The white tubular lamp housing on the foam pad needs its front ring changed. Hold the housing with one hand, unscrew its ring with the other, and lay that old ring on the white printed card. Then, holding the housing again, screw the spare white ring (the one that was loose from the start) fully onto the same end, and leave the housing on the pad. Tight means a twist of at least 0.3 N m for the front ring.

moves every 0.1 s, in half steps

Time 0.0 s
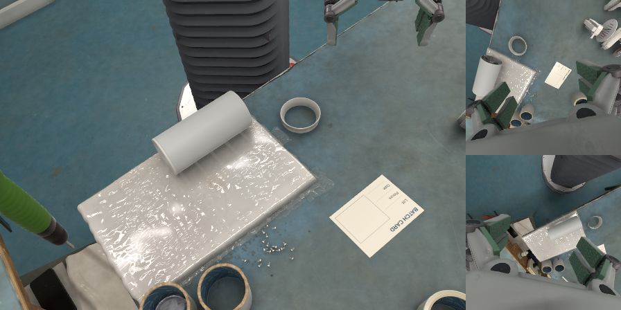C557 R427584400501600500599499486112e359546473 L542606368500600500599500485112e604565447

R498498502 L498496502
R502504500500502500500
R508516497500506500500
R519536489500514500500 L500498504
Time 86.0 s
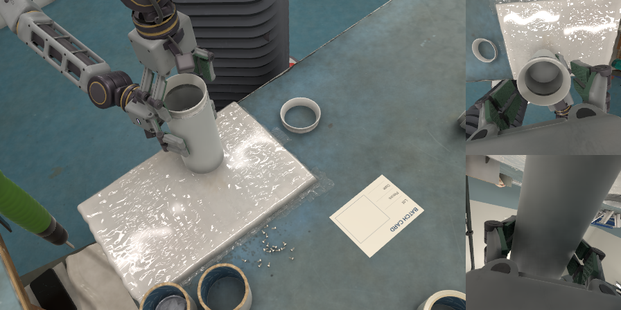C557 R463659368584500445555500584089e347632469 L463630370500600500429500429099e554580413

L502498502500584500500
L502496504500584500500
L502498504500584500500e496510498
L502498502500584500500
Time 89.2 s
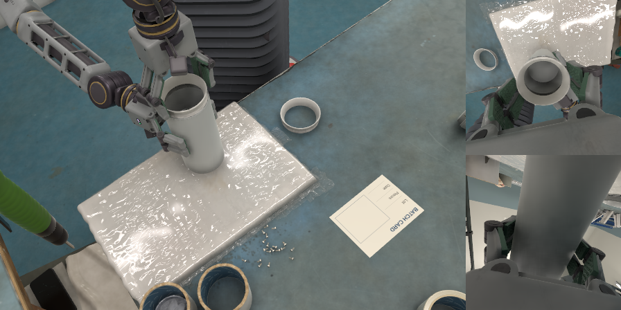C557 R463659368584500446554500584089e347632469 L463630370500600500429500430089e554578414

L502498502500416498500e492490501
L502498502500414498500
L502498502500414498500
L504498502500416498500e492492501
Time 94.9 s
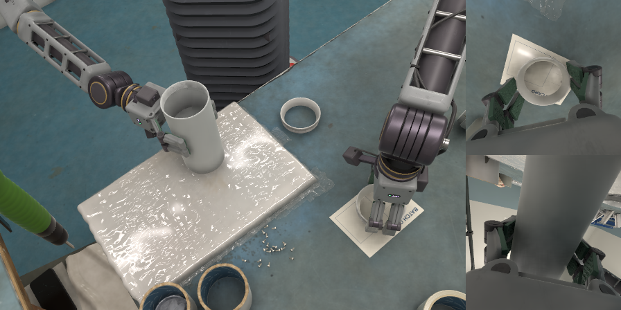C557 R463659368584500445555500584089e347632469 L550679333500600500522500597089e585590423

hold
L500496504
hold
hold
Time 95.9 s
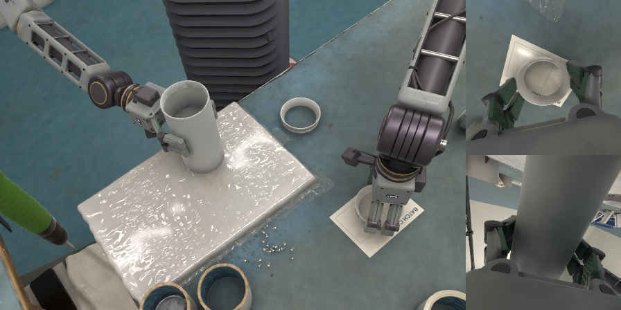C557 R463659368584500445555500584089e347632469 L549680333500600500522500597089e586590423

L494500500
L494502500
L496504500
L500502502
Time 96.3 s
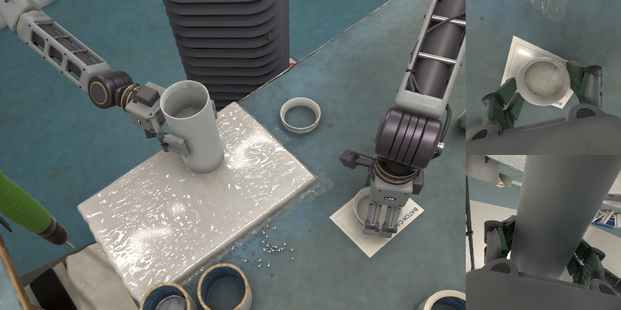C557 R463659368584500445555500584089e347632469 L548681333500600500522500597089e585591422

L500502502
L500502502
L500504502
L500504504
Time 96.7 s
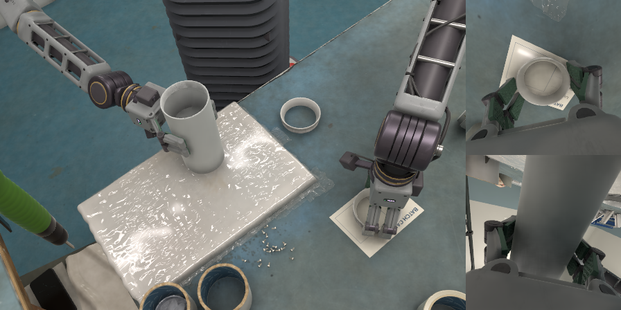C557 R463659368584500445555500584089e347632469 L548682333500600500522500597089e584592422

L500496502
hold
hold
L498496504
hold
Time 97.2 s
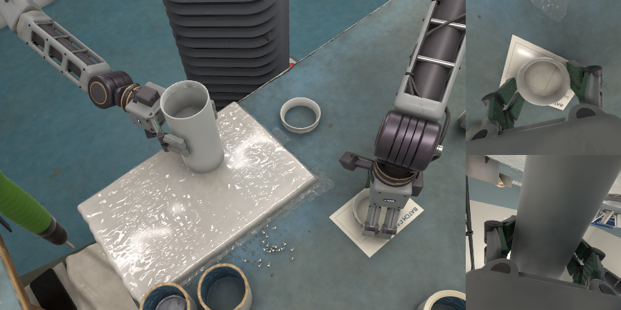C557 R463659368584500445555500584089e347632469 L548682333500600500522500597089e584592422

hold
hold
L500496502500500500523
hold
hold
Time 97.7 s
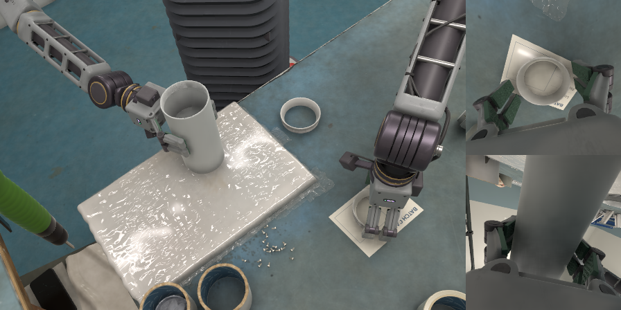C557 R463659368584500445555500584089e347632469 L548682333500600500522500597109e584592422

L500496504
hold
hold
L500492502
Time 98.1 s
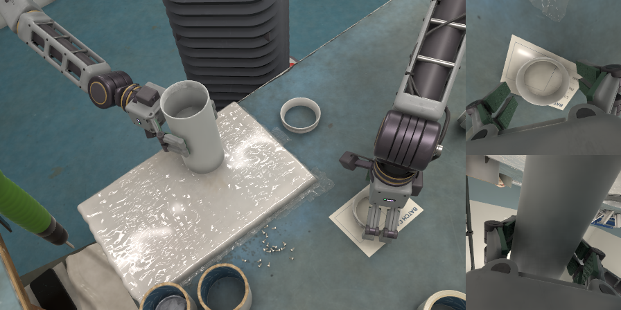C557 R463659368584500445555500584089e347632469 L548682333500600500522500597112e584592422

L500480504
L495466510
L488448523
L481440541
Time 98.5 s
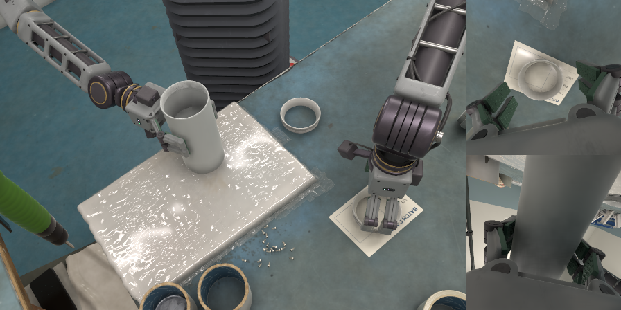C557 R463659368584500445555500584089e347632469 L547675336500600500522500597112e587589424

L472442560
L463454576e528468526
L458468585e528470528
L456482591
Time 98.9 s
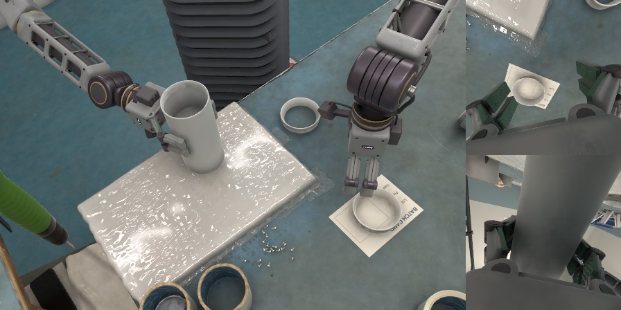C557 R463659368584500445555500584089e347632469 L539667351500600499522501597112e595582431

L453492595e529506522
L453498595e527514520
L453498595
L451498595
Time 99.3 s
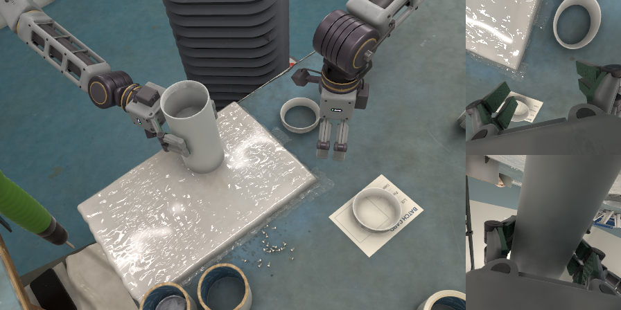C557 R463659368584500445555500584089e347632469 L530666370500600499522501597112e601583436

L451502595
L455506593
L458514585
L465518574e496500496
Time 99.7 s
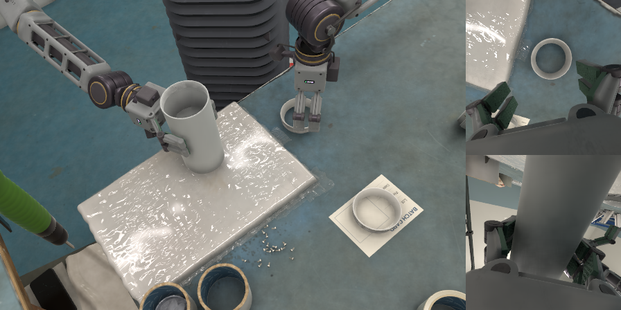C557 R463659368584500445555500584089e347632469 L521669388500600499522501597112e604583439

L474518554e494500494
L484512533e494500494
L493506516
hold
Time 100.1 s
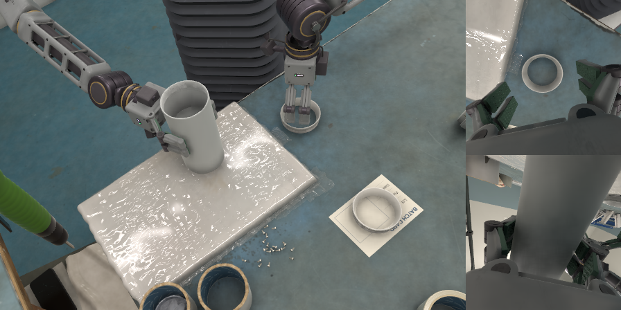C557 R463659368584500445555500584089e347632469 L518672394500600500522500597112e603583438

hold
hold
hold
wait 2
L500512500
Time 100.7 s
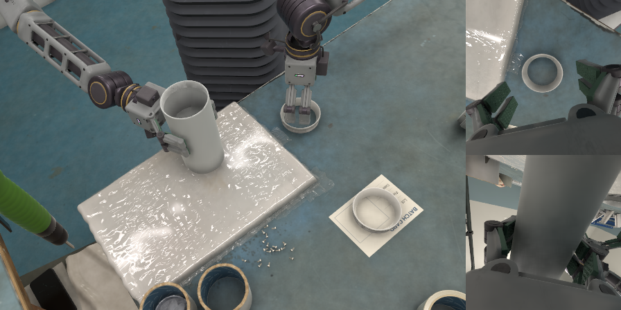C557 R463659368584500445555500584089e347632469 L518672394500600500522500597112e604583438

L500528498502500500496
L500542500
L500544500500500500496
L500534502
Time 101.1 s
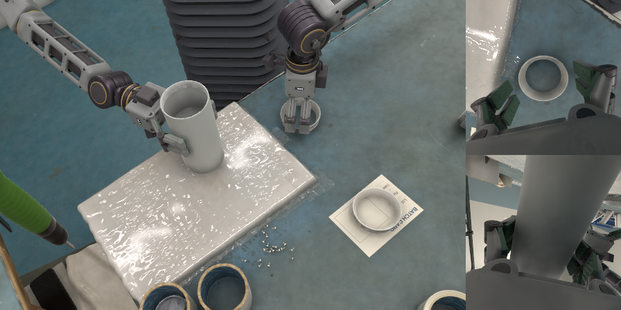C557 R463659368584500445555500584089e347632469 L518680393500600501522499597105e602586436

L500520502
hold
hold
hold
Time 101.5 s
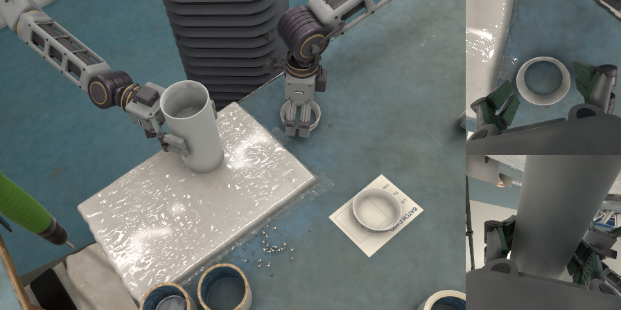C557 R463659368584500445555500584089e347632469 L518682393500600501522500597105e602587435

L500498502500500500475
hold
hold
hold
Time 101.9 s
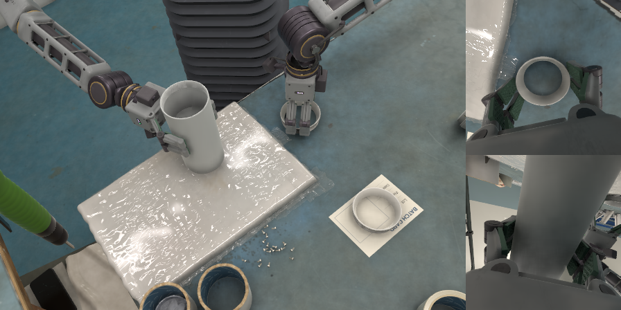C557 R463659368584500445555500584089e347632469 L518682393500600501522499597089e602587435

hold
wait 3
L500482502e498490500
L496462502e500486502
L488434497e496474502
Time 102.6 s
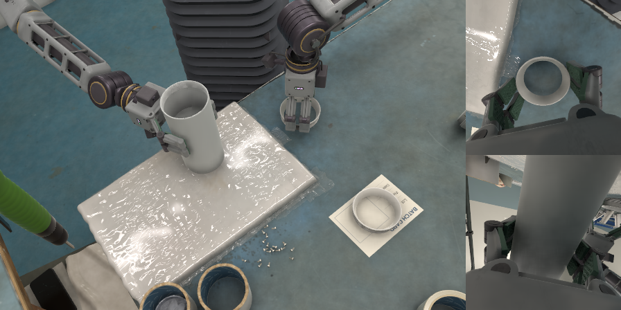C557 R463659368584500445555500584089e347632469 L517678393500600501522500597088e602586436

L478414492500498500500
L467400488
L459396483500496500500
L453396481500494500500e463458481
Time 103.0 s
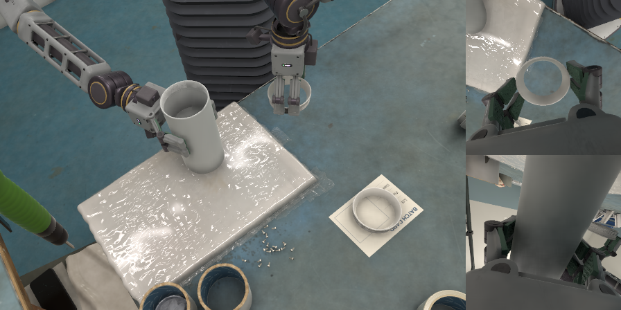C557 R463659368584500445555500584089e347632469 L511658390500600500520500598088e599579435

L451396481e459456481
L451396481500496500500e457458481
L453396481500496500500e453460481
L451398481500494500500e453460483
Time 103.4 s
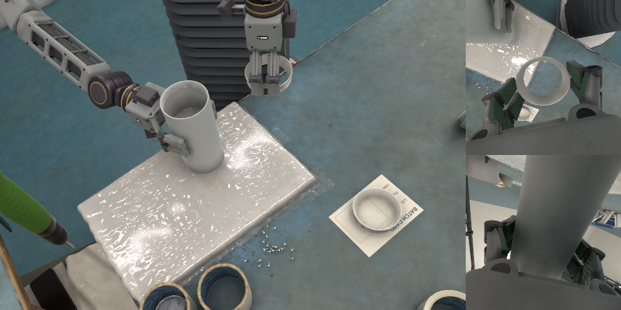C557 R463659368584500445555500584089e347632469 L501636386500600501517499599088e591570432

L449406480500494500500e447464480
L438424476500494500500e434468473
L424448469498494500500e420476466
L408472463498492500500e406486461
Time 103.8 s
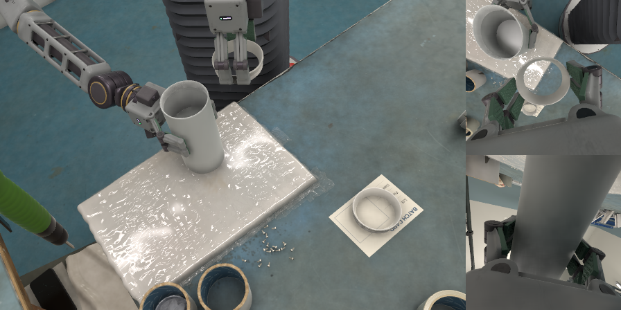C557 R463659368584500445555500584089e347632469 L487623380500600501512499599088e578563427

L401490459498492500500e396496461
L401500459498492502500e394500465
L410506462498494502500
L434514473498496502500
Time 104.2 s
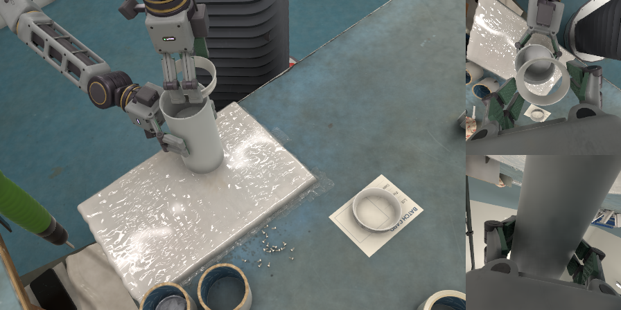C557 R463659368584500445555500584089e347632469 L467623372500600501507499600088e557562420

L459522483498496502500
L484522493
L498516498
L504508502
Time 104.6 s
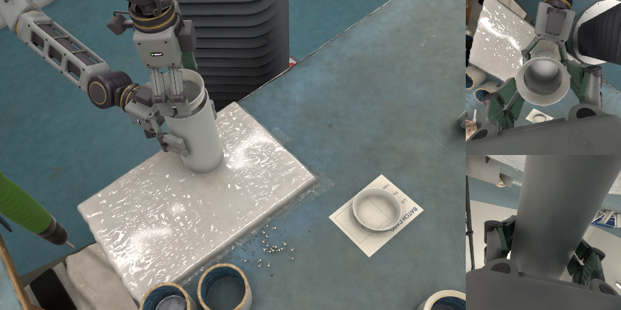C557 R463659368584500445555500584089e347632469 L463627370500600500506500600088e552564418

hold
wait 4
L504498502
hold
hold
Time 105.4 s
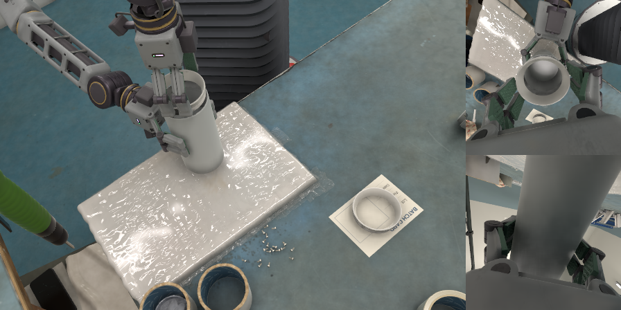C557 R463659368584500445555500584089e347632469 L463628370500600500506500600088e552565418

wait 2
L504500504
hold
L504502502
L502502502
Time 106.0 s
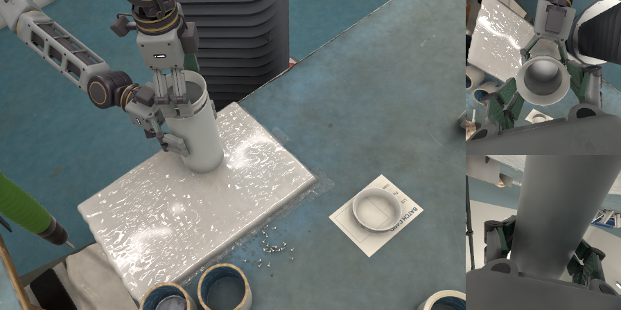C557 R463659368584500445555500584089e347632469 L464629370499600500506500600088e552565418

L502502502
L502502504
L502502504
L502502502
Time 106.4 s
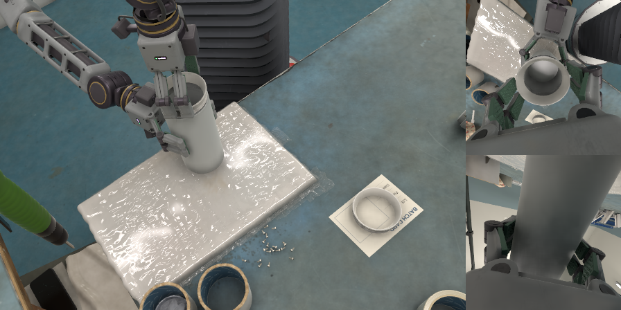C557 R463659368584500445555500584089e347632469 L463630370499600500506500600088e553565418

L502502502
hold
L502504502
L502502502
L502496502
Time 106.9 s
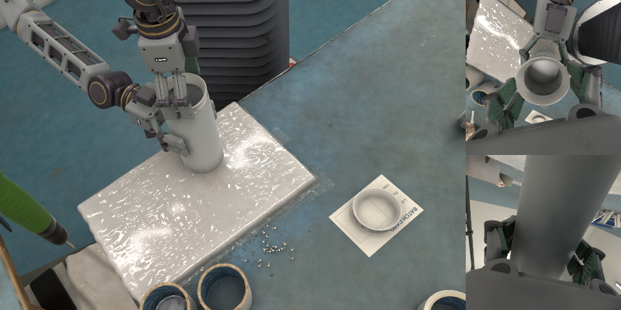C557 R463659368584500445555500584089e347632469 L463630370500600501506499600088e552566418

hold
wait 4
L502498502500502500500
L502498502500516500500
L502498502500534500500
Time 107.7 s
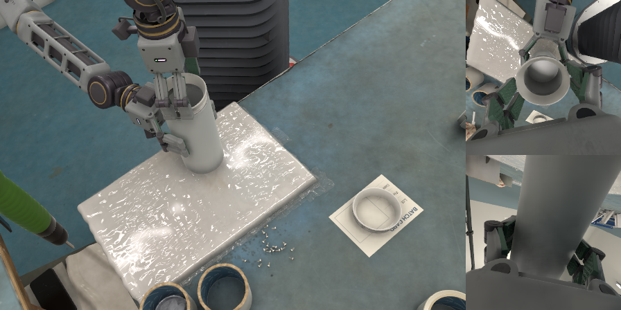C557 R463659368584500445555500584089e347632469 L463630370500600501507499600088e552566418

L502498502500556500500
L502498502500574500500
L502498504500584500500
L502498504500586500500
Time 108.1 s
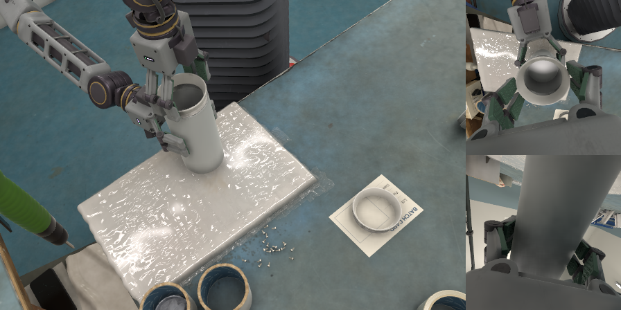C557 R463659368584500445555501584089e347632469 L463630370500600500555500583088e553570416

L502498504500584500500
L502498502500584502500
L502498502500586502500e498512496
L502498502500586500500
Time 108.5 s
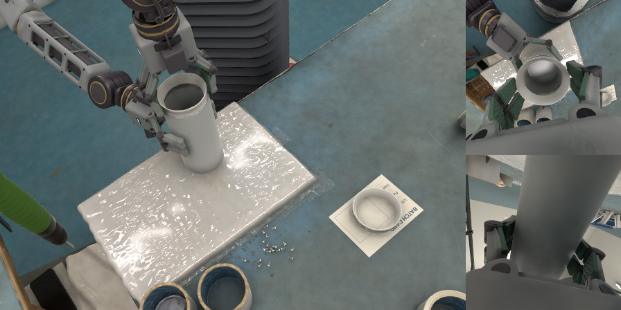C557 R463659368584500445555501584089e347632469 L463630370500600500590500543088e553573415

L502498504500584500500
L504498504500584500500
L504498504500586500500e498514496
L504500504502586500500
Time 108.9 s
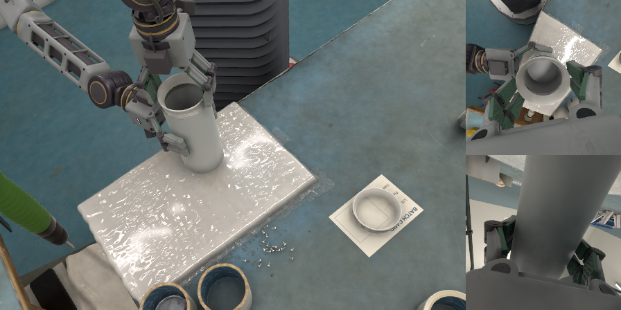C557 R463659368584500445555501584089e347632469 L463630370500600500597499476088e554576415

L502500504502584500500
L502500504500584500500e496512496
L504500502500586500500
L504500502500586500500
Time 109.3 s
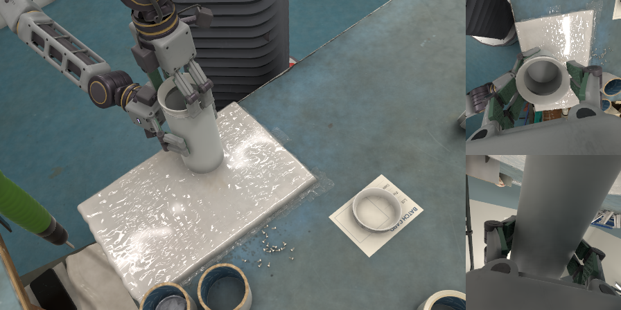C557 R463659368584500445555501584089e347632469 L463630370501600499565499424088e554577414

L504500502502584500500e500512498
L504500504502584500500
L504500504500586500500
L504500504500586500500e496512496
